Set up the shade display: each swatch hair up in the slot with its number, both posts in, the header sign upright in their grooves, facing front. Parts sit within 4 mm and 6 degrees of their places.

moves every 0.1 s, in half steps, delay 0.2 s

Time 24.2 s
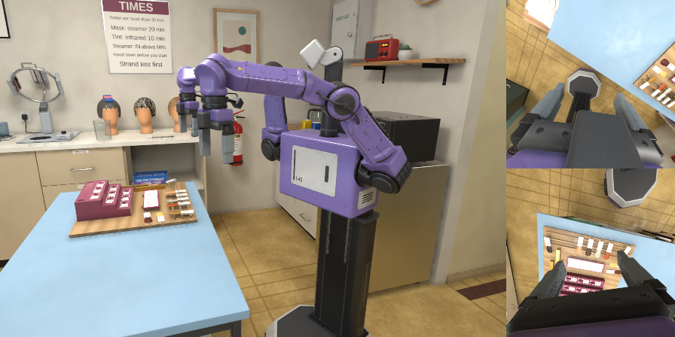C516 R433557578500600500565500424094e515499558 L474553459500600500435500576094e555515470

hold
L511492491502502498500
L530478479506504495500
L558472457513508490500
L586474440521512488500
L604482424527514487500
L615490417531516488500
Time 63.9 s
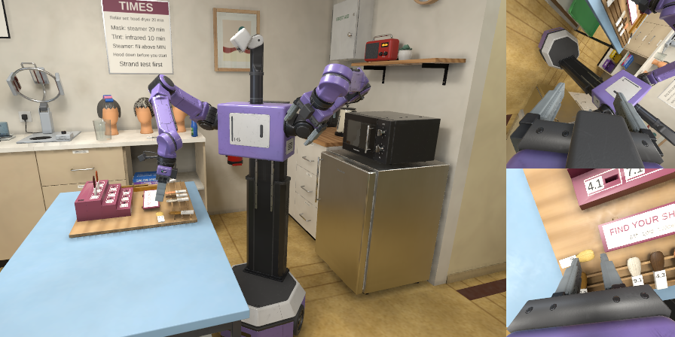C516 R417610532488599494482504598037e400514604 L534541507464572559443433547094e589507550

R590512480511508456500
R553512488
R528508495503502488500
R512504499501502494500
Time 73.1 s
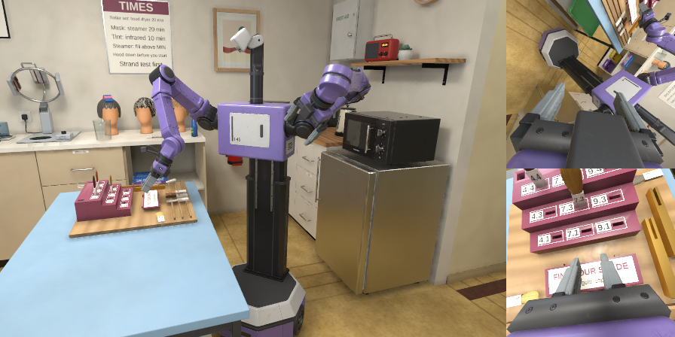C516 R391613565453587484470502596037e395502626 L534541507464572559443432547094e589507550

R622494529527496420500
R614490525524496425500
R593492520519498437500
R570496514515498452500
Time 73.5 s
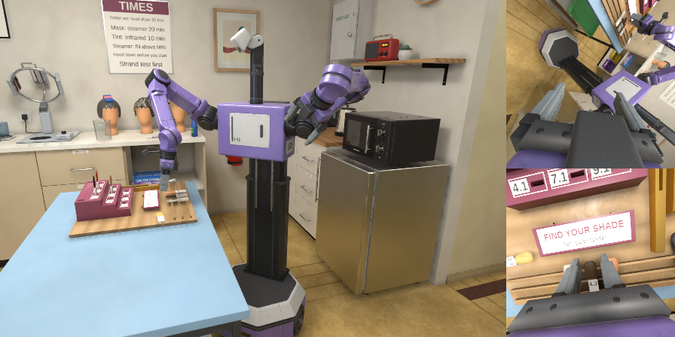C516 R409613569491600497469500595037e387508633 L534541507464572559443432547094e589507550

R543500509509500471500
hold
hold
hold
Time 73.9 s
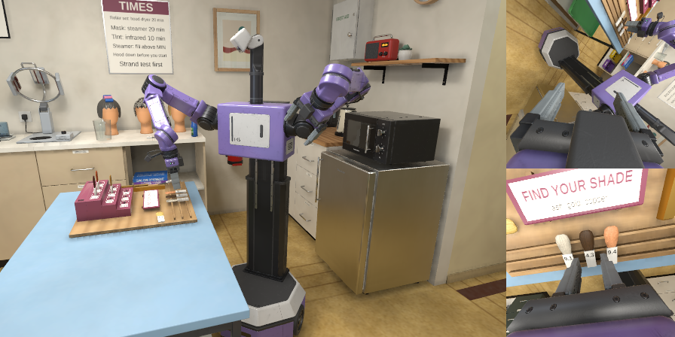C516 R419612572515599505468500595037e383513634 L534541507464572559443432547094e589507550

hold
hold
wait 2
R500514500500502500500
R498526498500504500500
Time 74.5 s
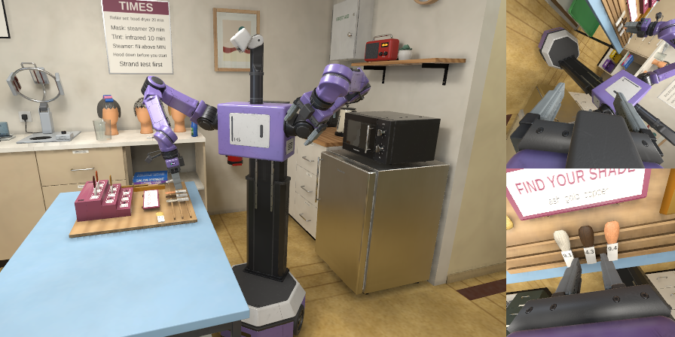C516 R420612572516598505468500595037e383513634 L534541507464572559443432547094e589507550

R498540498
R498546498
R500544500500502500500
R500536500
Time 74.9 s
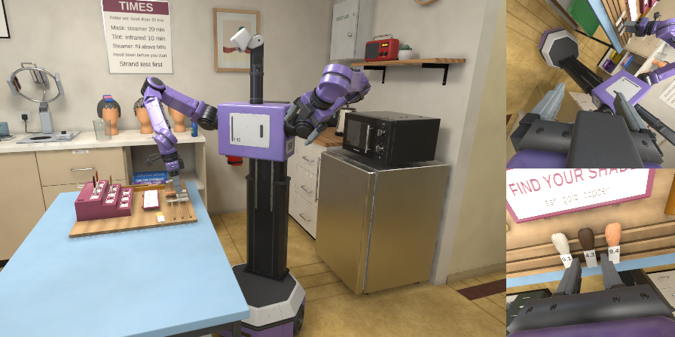C516 R420617572517598505470500595037e383514632 L534541507464572559443432547094e589507550

R500524500
hold
hold
hold
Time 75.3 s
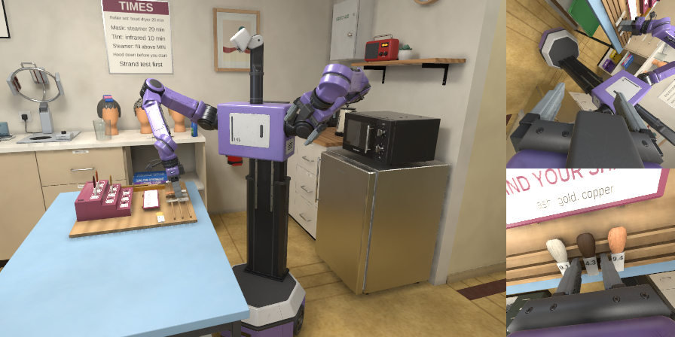C516 R420621572517598505470500595037e383516629 L534541507464572559443432547094e589507550

hold
R500500502500500500463
hold
hold
hold
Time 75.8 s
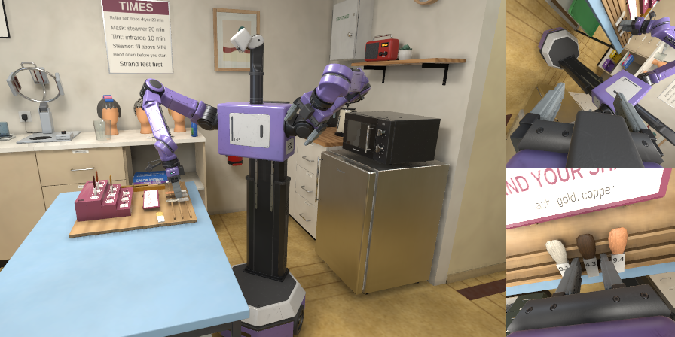C516 R420622572517598505470500595021e383516629 L534541507464572559443432547094e589507550

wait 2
R487474493499496506500e501490510
R468450485498492516500e510476515
R432438469494486535500
R398440455490480553500
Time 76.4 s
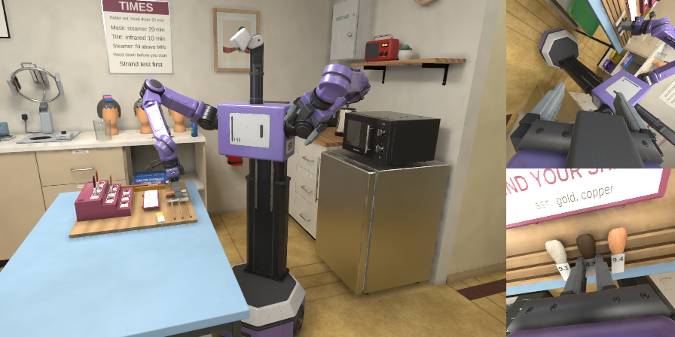C516 R419620571515599505469500595021e383515630 L534541507464572559443432547094e589507550

R379452443484476568500
R372460436478474575500
R376466434475472577500e551452466
R382468433471472578500e548462462
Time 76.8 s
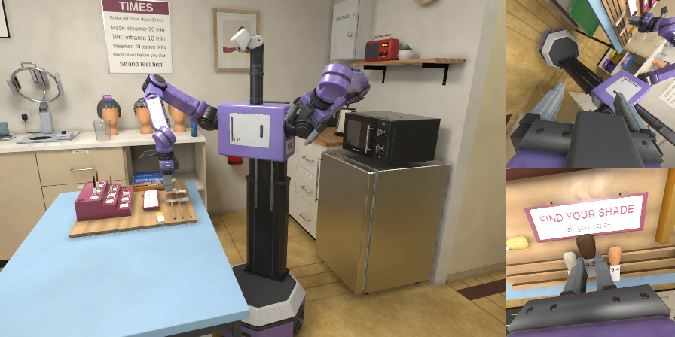C516 R405612565490600500461496592021e389507629 L534541507464572559443432547094e589507550

R388468434467476578500e545472457
R394470433462480577500e545482449
R400470435460488577500e543494437
R408470434458494575500e542510425
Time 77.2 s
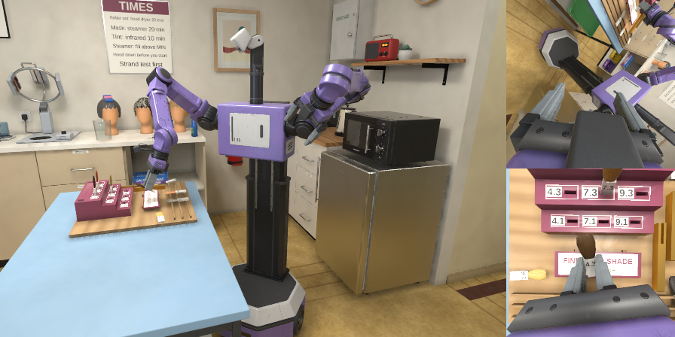C516 R387607555454587483452492587021e395502623 L534541507464572559443433547094e589507550

R414468437456504573500
R421468440454514572500
R430472448455522567500
R441476454459526563500e554568393
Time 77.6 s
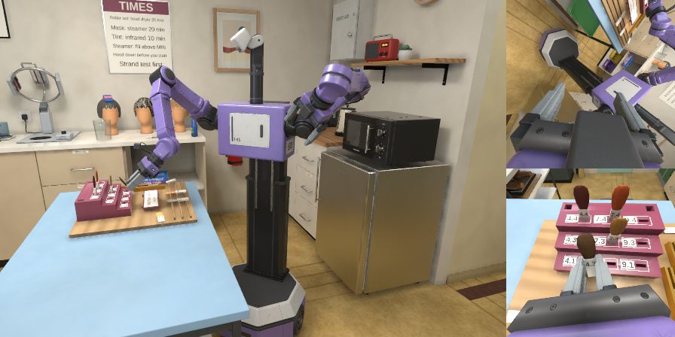C516 R373603546426559467453491588021e402504611 L534541507464572559443433547094e589507550

R456486463466524552500
R469496473476518539500
R482502484485510524500
hold
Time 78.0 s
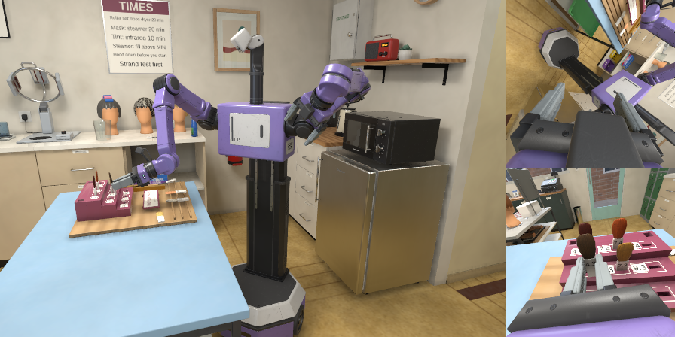C516 R364600539409526469467498594021e409514597 L534542507464572559443432547094e589507550

hold
hold
hold
hold
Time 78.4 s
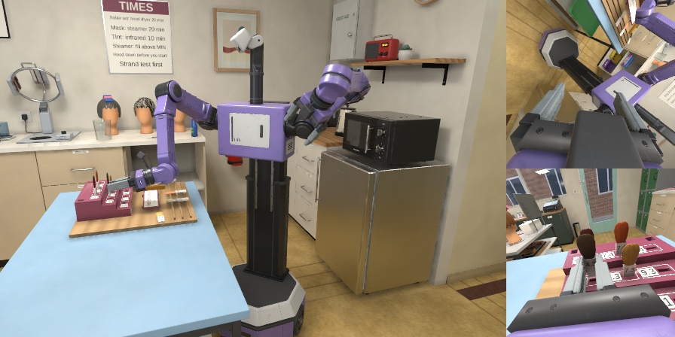C516 R363600538406517470470500595021e411517594 L534541507464572559443432547094e589507550

hold
R500508502500502500500
R502516502
R502522502
R502526500
R500528500
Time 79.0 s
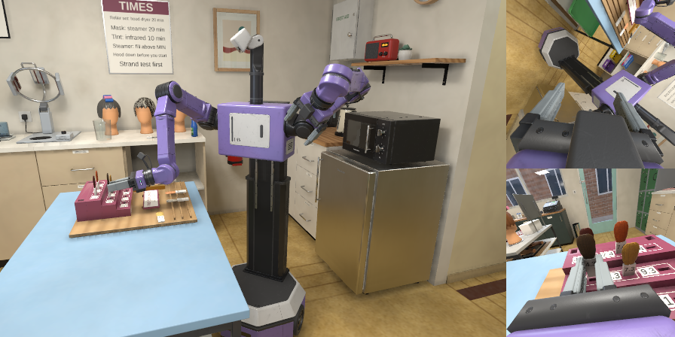C516 R363601538406517471470500596021e411518593 L534541507464572559443432547094e589507550

R500528500
R500526500
R500522500
hold
